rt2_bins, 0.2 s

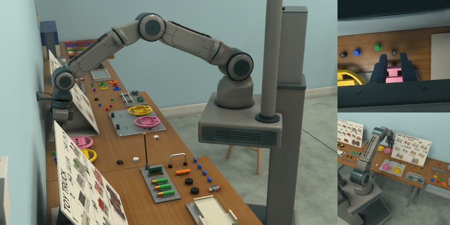R 649 389 47, 18 12 -98, 50 -86 -1, 22. Base. Camera -95 1601 674, 24 -90 -37, -97 -25 -3

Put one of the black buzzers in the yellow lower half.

0 129 128 121 128 128 128 204 128 128 128
